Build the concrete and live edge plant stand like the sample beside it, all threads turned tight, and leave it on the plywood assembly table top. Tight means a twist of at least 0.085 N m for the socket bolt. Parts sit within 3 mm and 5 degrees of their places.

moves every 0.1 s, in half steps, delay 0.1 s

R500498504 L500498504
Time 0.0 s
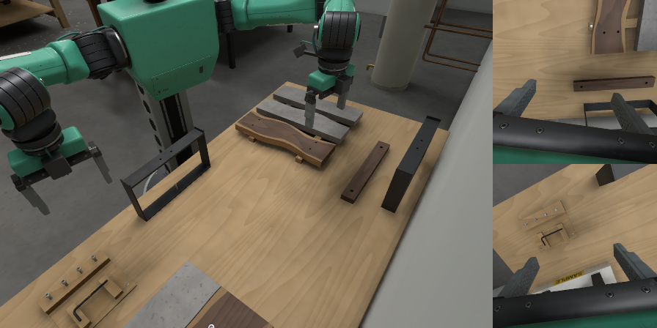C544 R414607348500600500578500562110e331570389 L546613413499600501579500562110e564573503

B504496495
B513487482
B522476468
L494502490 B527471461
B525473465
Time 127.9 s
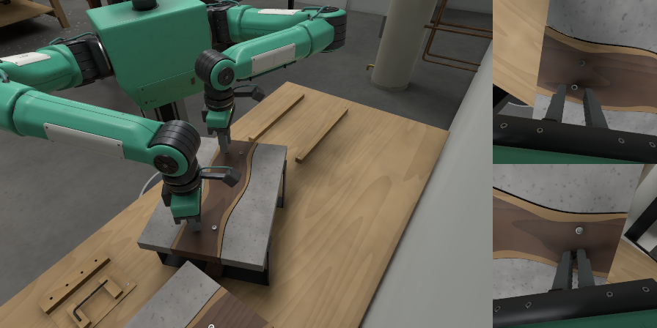C544 R468632346500600500498500400008e379559368 L481627404499600501485501401026e552576463

R500500502500614498500
R500500502498616500500
R500500502498614500500
R500500502500616500500
R500500502500614500500e518478510
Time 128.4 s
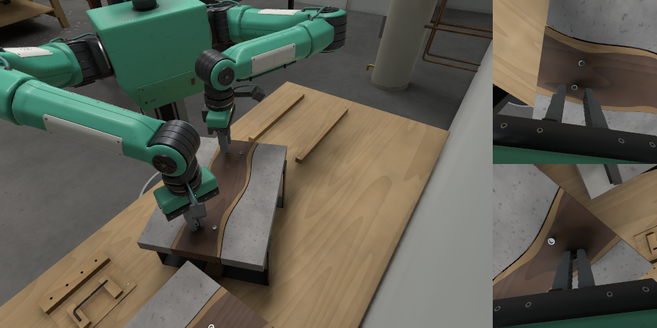C544 R468632346500600500412500452008e380553371 L481627404499600501485501401026e552576463

R500500502500614500500e512492504
R500500502500616500500
R500500502500616500500e506508498
R500500502500614500500e506508496
R500498502500614500500
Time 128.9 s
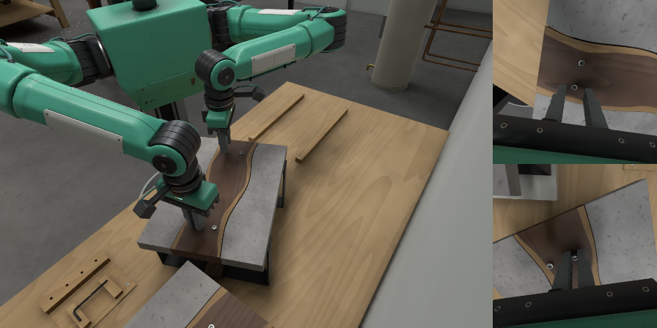C544 R468632346500600500414500551008e382550372 L481627404499600501485501401026e552576463

R500498502500614500500
R500498502498608500500
R500498502498570500500
R500498502500526500500
hold
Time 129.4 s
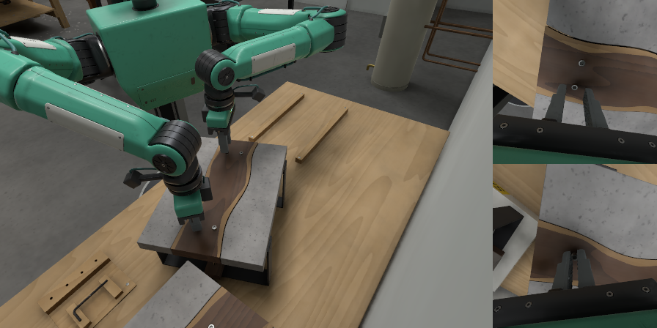C544 R468632346500600500479500598008e384546374 L481627404499600501485501401026e552576463

hold
R500498502500500500510 L502506502
R500498502500492500500 L502514504
R500498502500456500500 L502518504
R500498502500416500500 L500516502500494500500
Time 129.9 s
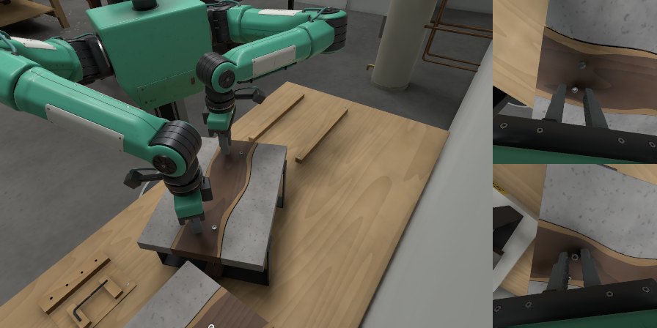C544 R468632346500600500474500597018e384547374 L481629404499600501485501401026e552577463

R498500502500396500500 L500510502500470500500
R498500502500390500500 L498504502500442500500
R498498502500390500500 L500500502500428500500
R500498502500390500500e498522492 L500500502500430500500
R500498502500390500500 L500500502500454500500
